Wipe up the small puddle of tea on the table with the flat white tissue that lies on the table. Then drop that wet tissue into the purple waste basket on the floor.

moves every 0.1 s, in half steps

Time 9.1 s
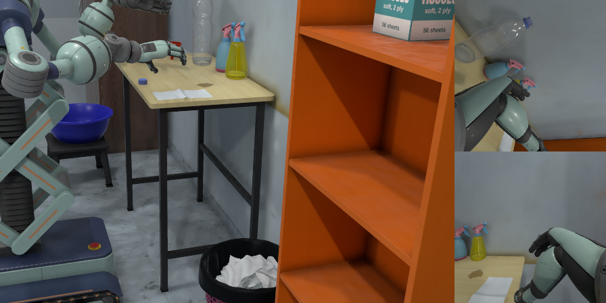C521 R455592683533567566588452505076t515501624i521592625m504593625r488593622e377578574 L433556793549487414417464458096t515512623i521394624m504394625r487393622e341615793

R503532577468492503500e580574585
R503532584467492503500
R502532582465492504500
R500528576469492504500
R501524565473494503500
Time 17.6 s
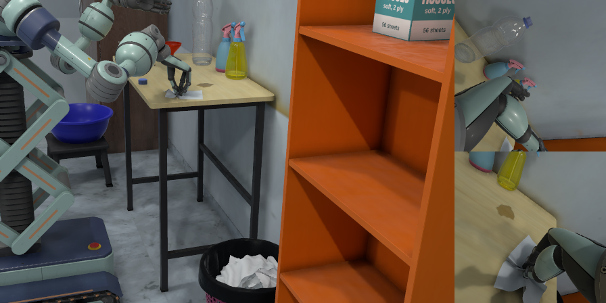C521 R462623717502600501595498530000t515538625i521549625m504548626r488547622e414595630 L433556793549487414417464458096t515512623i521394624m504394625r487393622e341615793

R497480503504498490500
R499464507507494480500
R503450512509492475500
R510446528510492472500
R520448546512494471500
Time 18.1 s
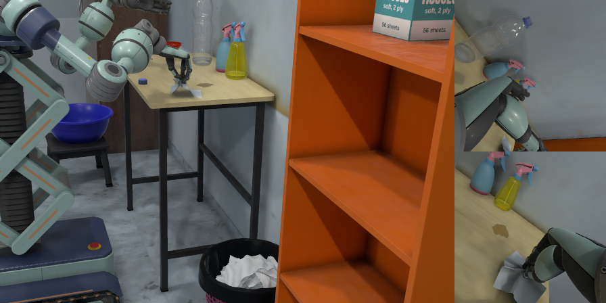C521 R464612722522597509591476534000t514538625i521548625m504548626r488547622e414594629 L433556793549487414417464458096t515512623i521394624m504394625r487393622e341615793

R530454565511494474500
R537456576509494475500
R538460579509494475500e518484568
R534464575508494479500
R526470556506496484500
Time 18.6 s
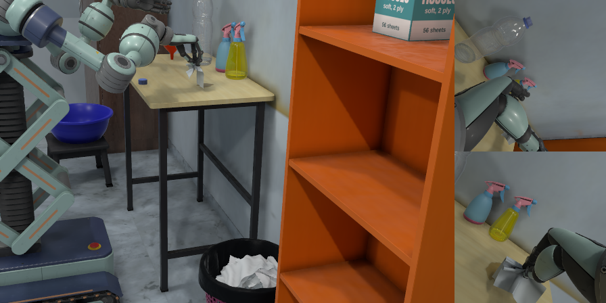C521 R475601742541589518582455536000t514538625i521548625m504548626r488547622e418591643 L433556793549487414417464458096t515512623i521394624m504394625r487393622e341615793

R516480537506496489500
R507490517503498492500
hold
hold
hold
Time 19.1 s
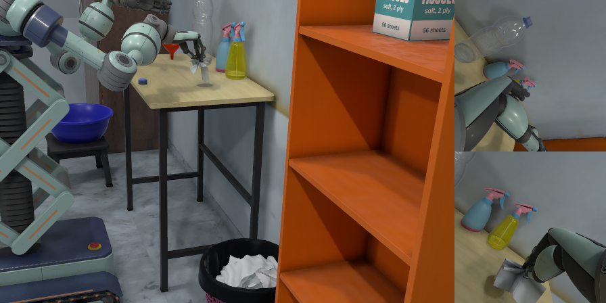C521 R477600745545587520580451536000t514538625i521548625m504548626r488547622e418591647 L433556793549487414417464458096t515512623i521394624m504394625r487393622e341615793

hold
hold
hold
hold
hold
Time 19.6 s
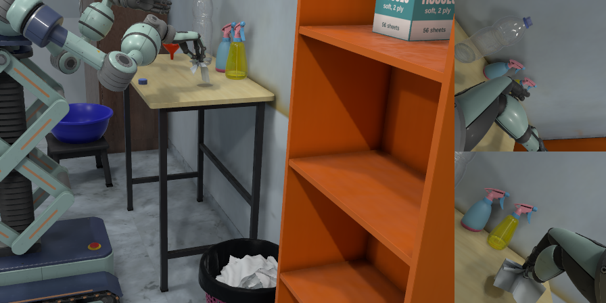C521 R477600745545587520580451536000t514538625i521548625m504548626r488547622e418591647 L433556793549487414417464458096t515512623i521394624m504394625r487393622e341615793

hold
hold
R503516512
R511538526
R516560537
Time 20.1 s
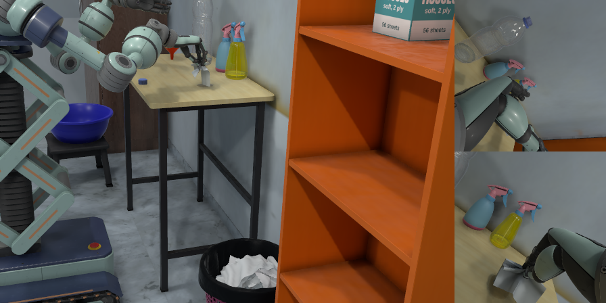C521 R479605749545587520580451536000t514538625i521548625m504548626r488547622e417592650 L433556793549487414417464458096t515512623i521394624m504394625r487393622e341615793

R516570537
R509570527
R502560514e487512525
R487542501
R470524491
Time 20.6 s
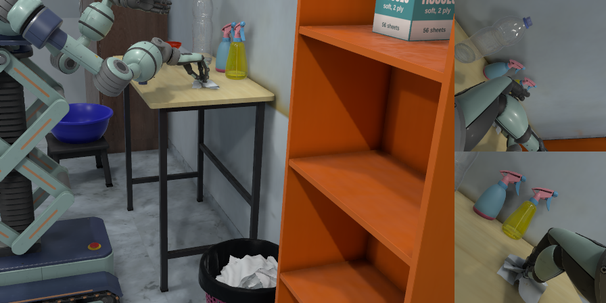C521 R479621753544587520580451536000t514538625i521548625m504548626r488547622e413597655 L433556793549487414417464458096t515512623i521394624m504394625r487393622e340615793

R459512485
R455502487
R474498505
R498500525
R522500536
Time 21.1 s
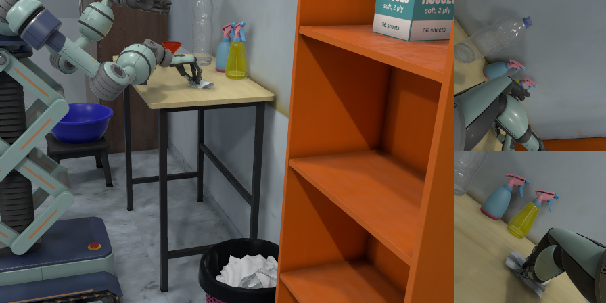C521 R474622755545587520580451536000t514538625i521548625m504548626r488547622e411600655 L433556793549487414417464458096t515512623i521394624m504394625r487393622e340615793

R539498536e514474553
R553498527e517468549
R558498519e515468546
R551498502 L497498499
R544498486
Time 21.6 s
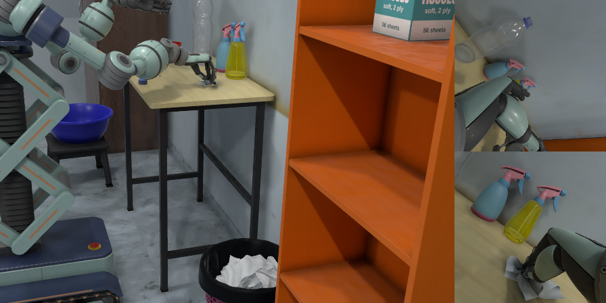C521 R488622760544587519580452536000t514538625i521548625m504548626r488547622e414594664 L433556793549487414417464458096t515512623i521394624m504394625r487393622e341615793

R516498467
R487498453
R461500454
R445500463
R435500475e489516474
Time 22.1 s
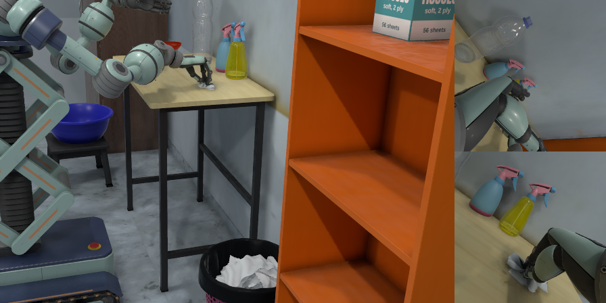C521 R481622750545587520580451535000t514538625i521548625m504548626r488547622e413598653 L433556793549487414417464458096t515512623i521394624m504394625r487393622e341615793

R435500491
R450498515
R471498534
R504500546
R535500546
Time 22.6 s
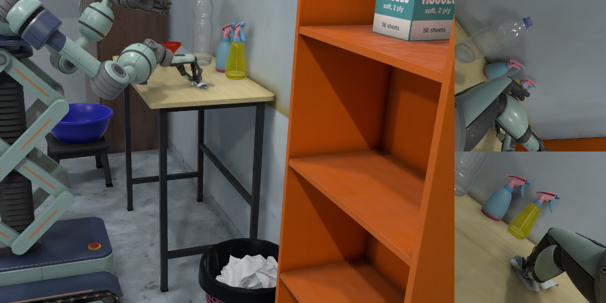C521 R475622757545587520580451536000t514538625i521548625m504548626r488547622e411600656 L433556793549487414417464458096t515512623i521394624m504394625r487393622e340615793

R554498536
R561498522
R559498501e517468530
R549498481
R518498460
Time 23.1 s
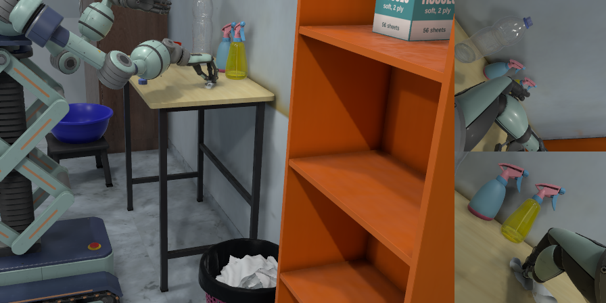C521 R489622758544587519580452536000t514538625i521548625m504547626r488547622e414594663 L433556793549487414417464458096t515512623i521394624m504394625r487393622e340615793

R481498451
R453498455
R436500467
R429500487e488518483
R436498503
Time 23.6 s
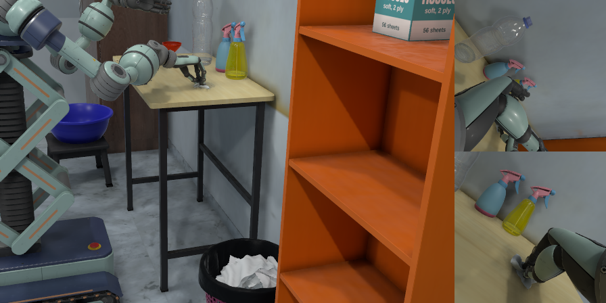C521 R477622750545587520580451536000t514539625i521548625m504548626r488547622e412599651 L433556793549487414417464458096t515512623i521394624m504394625r487393622e341615793

R470498526
R507500541
R540498542
R558498534
R564498518
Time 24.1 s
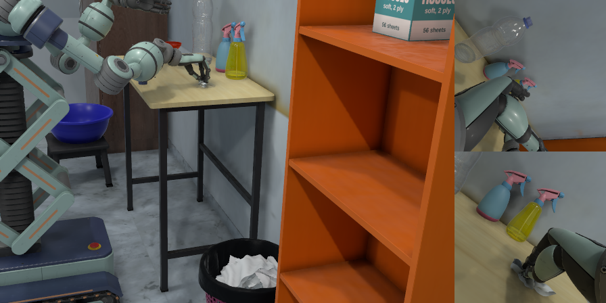C521 R483622760544587519580452536000t514539625i521548625m504548626r488547622e412597661 L433556793549487414417464458096t515512623i521394624m504394625r487393622e341615793

R557498502
R522498480e511484500
R481498467
R449498463
R434498467
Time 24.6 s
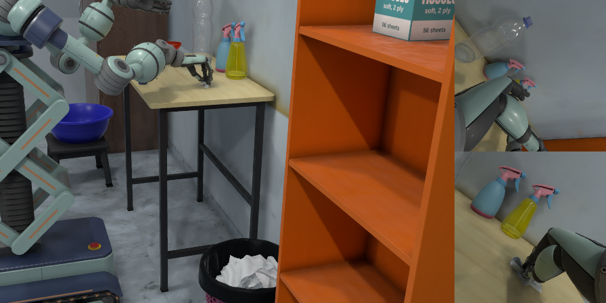C521 R481622754545587520580451536000t514539625i521548625m504548626r488547622e414596656 L433556793549487414417464458096t515512623i521394624m504394625r487393622e340615793

R433492474
R445482478
R478462474500502500500e509490485
R513446464501506502500e522474486
R544440446501514502500e525468487
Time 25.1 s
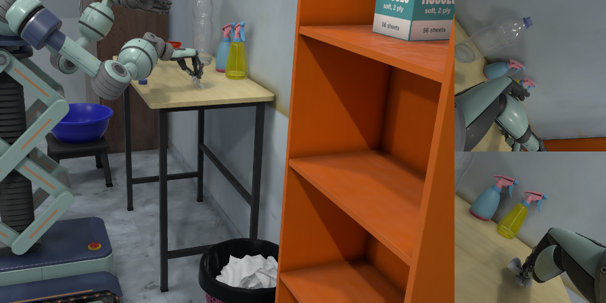C521 R476613745545587519581451533000t514539625i521548625m504548626r488547622e413598648 L433556793549487414417464458096t515512623i521394624m504394625r487393622e341615793

R558448436498520501500e521470489
R554458442498520501500e517474493
R537472458500514500500e513482499
R518486477
hold
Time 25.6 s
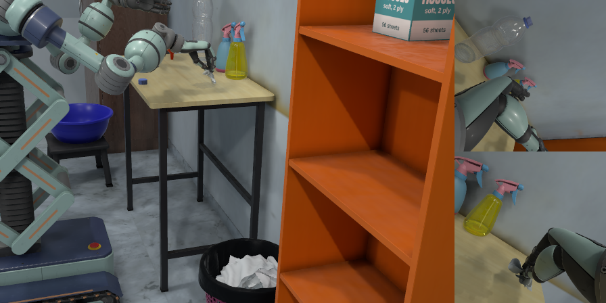C521 R487606734546588513585452523000t515539625i521548625m504548626r488547622e417593644 L433556793549487414417464458096t515512623i521394624m504394625r487393622e340615793

R497496499
hold
hold
R497498499500502500500
hold
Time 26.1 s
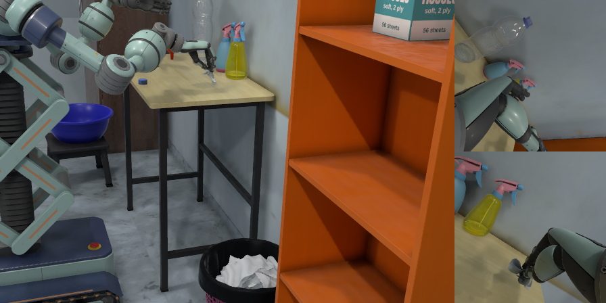C521 R487606734546588512585452522000t515539625i521548625m504548626r488547622e417593644 L433556793549487414417464458096t515512623i521394624m504394625r487393622e340615793

hold
hold
hold
hold
hold
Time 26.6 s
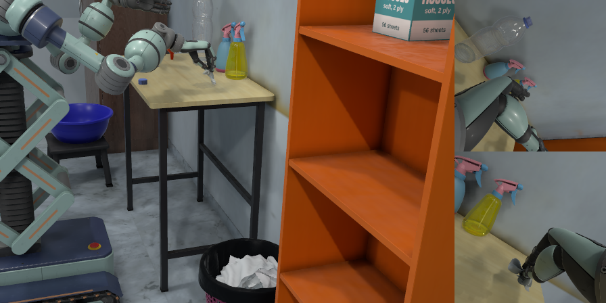C521 R487606734546588512585452522000t515539625i521548625m504548626r488547622e417593644 L433556793549487414417464458096t515512623i521394624m504394625r487393622e340615793

hold
R501498491
R505498481
R509498466500504500500
R512498451500506500500
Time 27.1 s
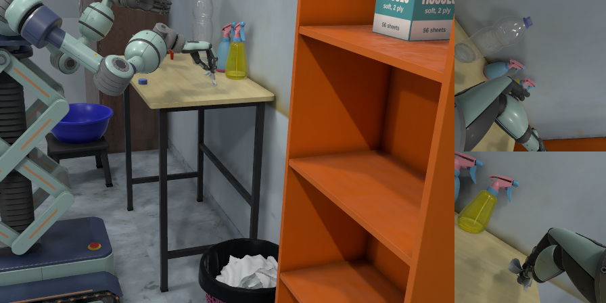C521 R489606729547588512585452521000t515539625i521548625m504548626r488547622e417593641 L433556793549487414417464458096t515512623i521394624m504394625r487393622e340615793

R518498436500506500500
R523498423500508500500
R528498412500510500500e498490449
R528500403500510500500e498486444
R530500402500510500500e494486446
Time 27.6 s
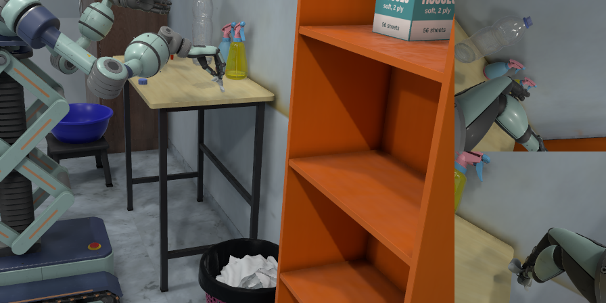C521 R496606707547588508587452514000t515539625i521549625m504548626r488547622e415591626 L433556793549487414417464458096t515512623i521394624m504394625r487393622e341615793

R530504402500510500500
R529512405500510500500
R527524406500510500500
R526536413500508500500
R527544415500508500500
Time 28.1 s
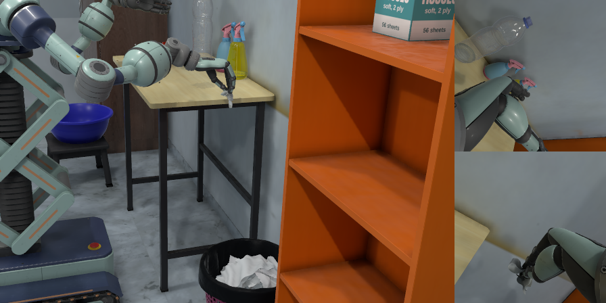C521 R504612682548588504588452507000t515539625i521549625m504548626r488547622e410589611 L433556793549487414417464458096t515512623i521394624m504394625r487393622e341615793

R523554423500508500500e488502483
R522566425500508500500
R521570428500508500500
R521572426500508500500
R521572428500508500500
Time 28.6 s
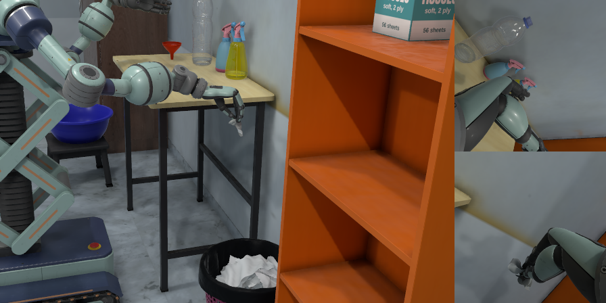C521 R511631662547588501588453501000t515539625i521549625m504548626r488547622e404591604 L433556793549487414417464458096t515512623i521394624m504394625r487393622e341615793

R520572429500508500500
R521572428500508500500
R521570428500508500500
R520572429500508500500e508516534
R520568429500508500500
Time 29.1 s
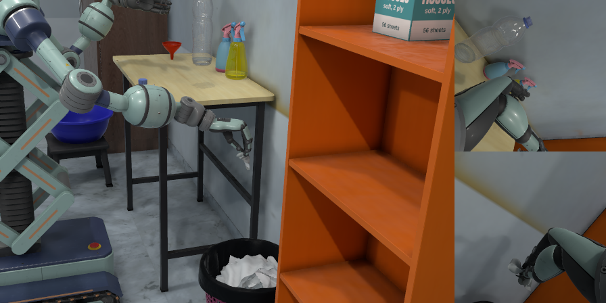C521 R518651643547588497588453494000t515539625i521549625m504548626r488547622e402596605 L433556793549487414417464458096t515512623i521394624m504394625r487393622e340615793

R519562433499506498500
R514558442499506498500
R510546452500506500500
R508534462500504500500
R505520472
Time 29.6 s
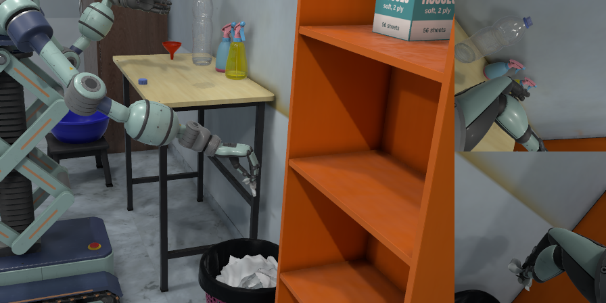C521 R522663630547588495588453491000t515539625i521549625m504548626r488547622e403600613 L433556793549487414417464458096t515512623i521394624m504394625r487393622e340615793

R501512482500502500500
R498502490
hold
hold
hold
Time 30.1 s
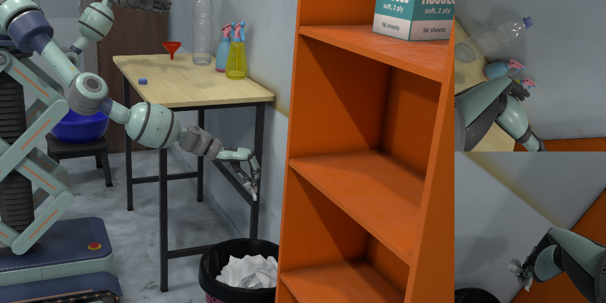C521 R523666628547588495588453490000t515539625i521549625m504548626r488547622e403600615 L433556793549487414417464458096t515512623i521394624m504394625r487393622e340615793

hold
R493502499e515506524 L497504499e509502501
R494512501e515518524 L497516499e509514501
R496526500e515532526 L497530499e511528500
R496538500e515540530 L497540499e508538499
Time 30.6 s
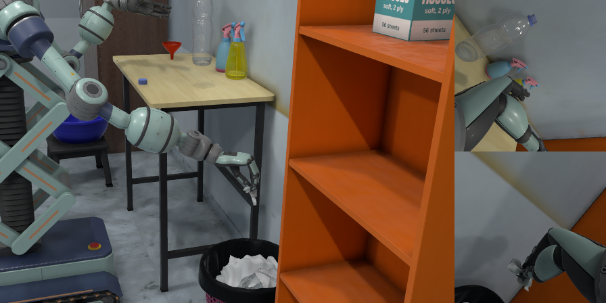C521 R522671628547588495588453490000t515539625i521549625m504548626r488547622e403604615 L433561793549487414417464458096t515512623i521394624m504394625r487393622e340618792

R496548500e516544539 L498550501e505542496
R496546500e516544539 L497550499e505542496
R496538500e515542530 L497542499e508538499
R496534500e515538524 L497536499e510536502
R496534500e514540522 L497536499e510536502
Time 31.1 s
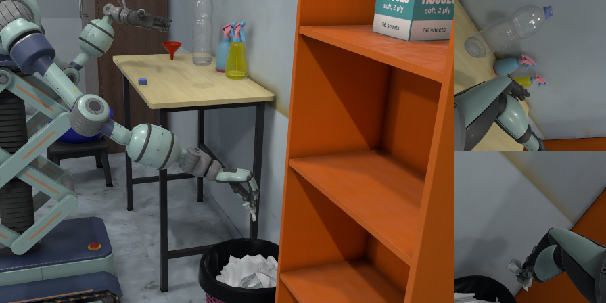C521 R522684628546588495588453490000t515539625i521549625m504548626r488547622e404616617 L433573793549487414417464458096t515512623i521394624m504394625r487393622e340630792

R495536498e513542525 L497540499e509538501
R495536498e513542525 L497540499e509538501
R494536501e513540525 L497540499e509538501
R496534500e512538523 L497538499e509536501
R496534500e513540525 L497540499e509538501
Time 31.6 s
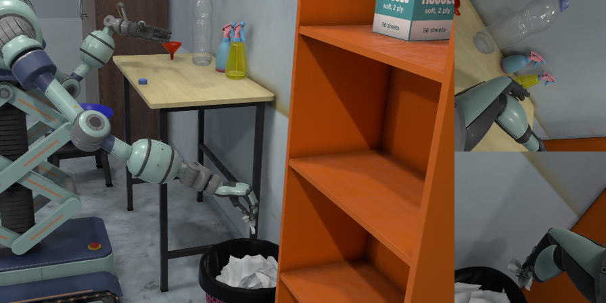C521 R523695628547588495588453490000t515539625i521549625m504548626r488547622e404627617 L433585793549487414417464458096t515512623i521394624m504394625r487393622e340642792

R496534500e512540523 L498538501e509538501
R494528501e511536515 L498530501e512534503
R495514498e510526509 L497518499e513524505
Re513510514 Le512508502
hold
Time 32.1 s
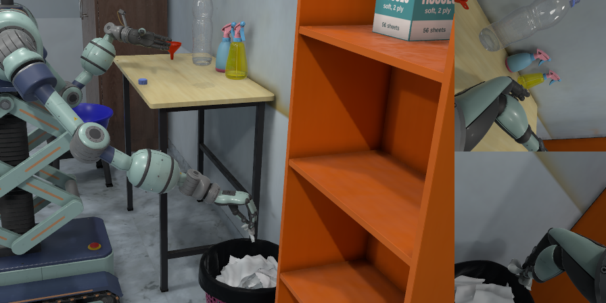C521 R522701628547588495588453490000t515539625i521549625m504548626r488547622e404635615 L433590793549487414417464458096t515512623i521394624m504394625r487393622e341650793

hold
hold
hold
hold
hold
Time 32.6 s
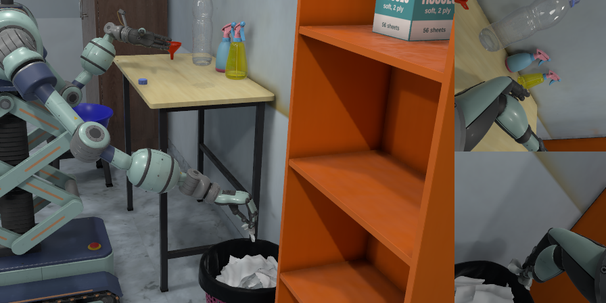C521 R522701628547588495588453490000t515539625i521549625m504548626r488547622e404635615 L433591793549487414417464458096t515512623i521394624m504394625r487393622e341649793

hold
hold
hold
hold
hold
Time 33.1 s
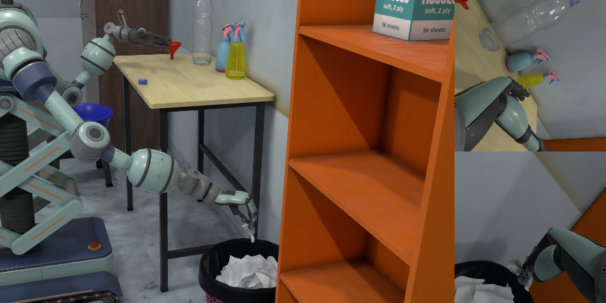C521 R522701628547588495588453490000t515539625i521549625m504548626r488547622e404635615 L433591793549487414417464458096t515512623i521394624m504394625r487393622e341649793

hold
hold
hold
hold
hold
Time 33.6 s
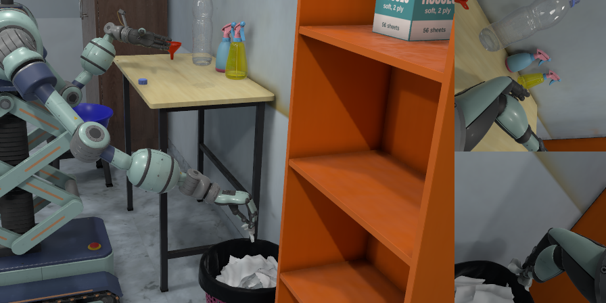C521 R522701628547588495588453490000t515539625i521549625m504548626r488547622e404635615 L433591793549487414417464458096t515512623i521394624m504394625r487393622e341649792

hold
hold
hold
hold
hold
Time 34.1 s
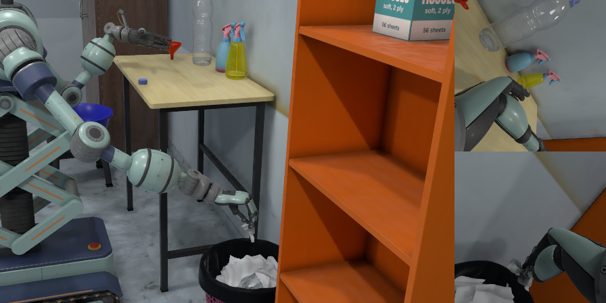C521 R522701628547588495588453490000t515539625i521549625m504548626r488547622e404635615 L433591793549487414417464458096t515512623i521394624m504394625r487393622e341650792

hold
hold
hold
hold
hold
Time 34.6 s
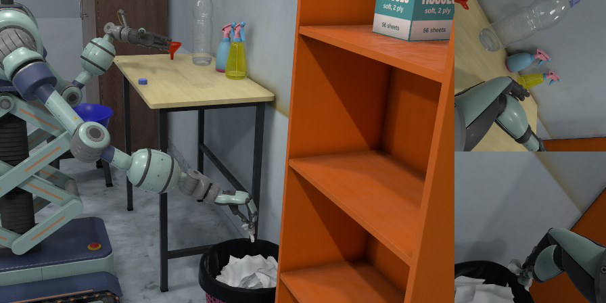C521 R522701628547588495588453490000t515539625i521549625m504548626r488547622e404635615 L433591793549487414417464458096t515512623i521394624m504394625r487393622e341650792

R497494499t504533483i498483492m501493495r499504501
R500492500t501506497i500508501m500514501r498520503
R502490499t500472501i500536503m500537502r497538502
R504490498t500460500i500543500m500540501r500540499
R504488498t501460500i500535498m501527499r501526497
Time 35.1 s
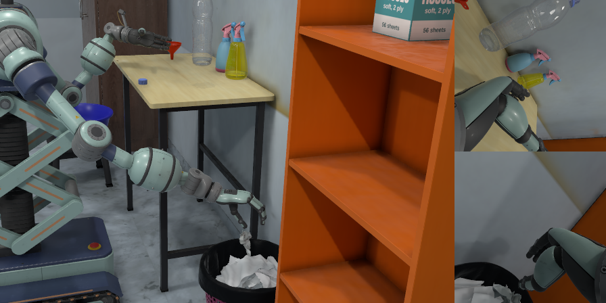C521 R524700627547588495588453490057t515512626i521585628m503584628r486586624e405634616 L433591793549487414417464458096t515512623i521394624m504394625r487393622e341650792

R504488498t500480498m501515497r502513497
R506486498i500504499
R506484498t500499500
R506474498
R505460496501502502500
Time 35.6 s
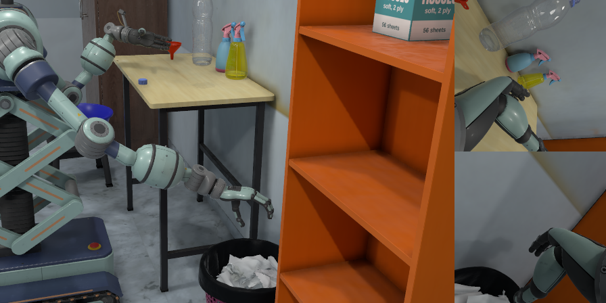C521 R527696627546588495588453490078t515500624i521593626m504593625r487594622e407632617 L433591793549487414417464458096t515512623i521394624m504394625r487393622e341650792

R504438498500502504500
R501420497501500506500
R497412499501500508500
R496416500502500510500e521446474
R494434501501498508500
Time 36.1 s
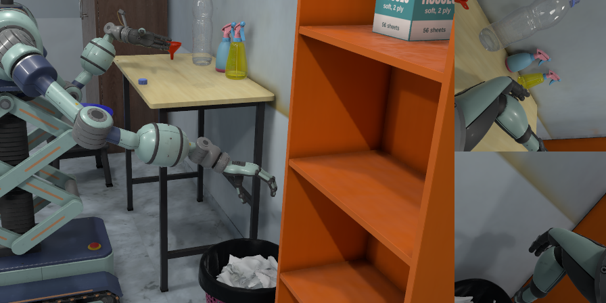C521 R527678627541591495590459489078t515500624i521593626m504593625r487594622e409620604 L433591793549487414417464458096t515512623i521394624m504394625r487393622e341650792

R495456498501500506500
R496480500
R498492501500500500500
hold
R496498500
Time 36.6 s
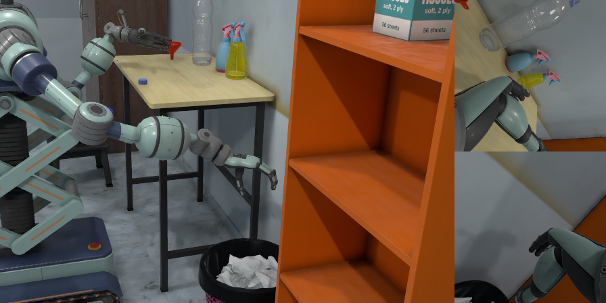C521 R527672627539592496591461490078t515500624i521593626m504593625r487594622e409617602 L433591793549487414417464458096t515512623i521394624m504394625r487393622e341650792

hold
hold
hold
hold
hold
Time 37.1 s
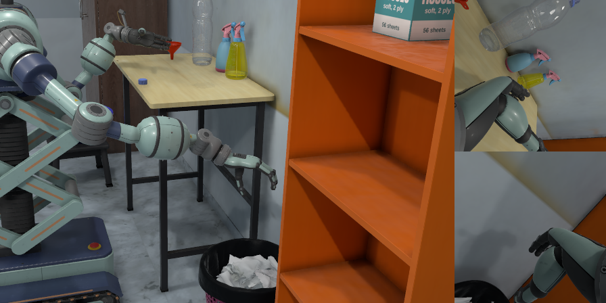C521 R527672627539592496591461490078t515500624i521593626m504593625r487594622e409616602 L433591793549487414417464458096t515512623i521394624m504394625r487393622e341650793

hold
hold
hold
hold
hold
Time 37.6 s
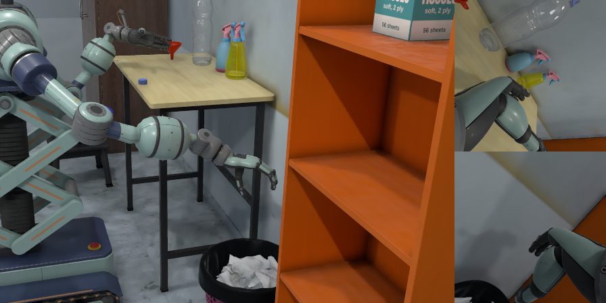C521 R527672627539592496591461490078t515500624i521593626m504593625r487594622e409616602 L433591793549487414417464458096t515512623i521394624m504394625r487393622e341650793

hold
hold
hold
hold
hold
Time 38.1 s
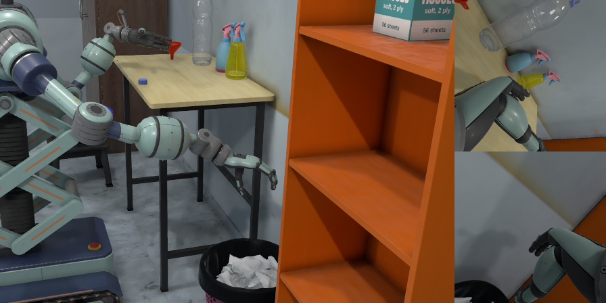C521 R527672627539592496591461490078t515500624i521593626m504593625r487594622e409616602 L433591793549487414417464458096t515512623i521394624m504394625r487393622e341650793

done
